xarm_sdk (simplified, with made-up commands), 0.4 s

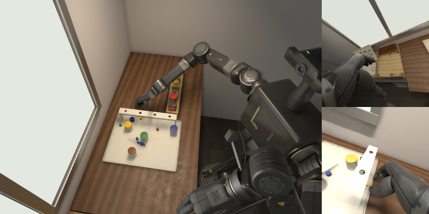R 508 -477 61, 17 30 -94, 86 -51 0, 17, tips 15 24 124, 15 69 125, 6 43 74, -9 40 66, -21 39 60. L 480 234 560, 0 0 -100, -100 0 0, 96, tips 15 12 123, 21 -106 124, 4 -106 125, -13 -107 122, -28 -104 102. Base. Camera 618 339 1154, -17 -59 -79, -96 28 0
right.set_servo_cartesian([508.3, -477.0, 61.4, -179.8, -20.0, 59.5])
right.set_gripper_position(148)
right.move_thumb(15.3, 24.3, 124.4)
right.move_index(15.2, 68.6, 125.2)
right.move_middle(6.1, 43.3, 74.0)
right.move_ring(-9.5, 40.4, 65.6)
right.move_little(-21.2, 39.3, 59.6)
left.set_servo_cartesian([479.7, 234.1, 559.9, 179.8, 0.2, -90.0])
left.set_gripper_position(850)
left.move_thumb(15.0, 12.0, 123.1)
left.move_index(21.1, -105.7, 124.2)
left.move_middle(4.0, -106.2, 125.3)
left.move_ring(-12.5, -106.9, 121.5)
left.move_little(-28.1, -104.4, 102.2)
base.move(0.0, 0.0, 0.0)

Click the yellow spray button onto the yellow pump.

right.set_servo_cartesian([508.1, -476.0, 58.2, -179.8, -20.0, 59.5])
right.set_gripper_position(152)
right.move_thumb(15.4, 23.9, 124.5)
right.move_index(15.0, 68.9, 125.2)
right.move_middle(6.0, 43.2, 73.3)
right.move_ring(-9.6, 40.6, 65.2)
right.move_little(-21.0, 39.3, 59.7)
left.set_servo_cartesian([479.5, 234.2, 559.9, 179.8, 0.2, -90.0])
base.move(-0.2, 0.0, 0.0)
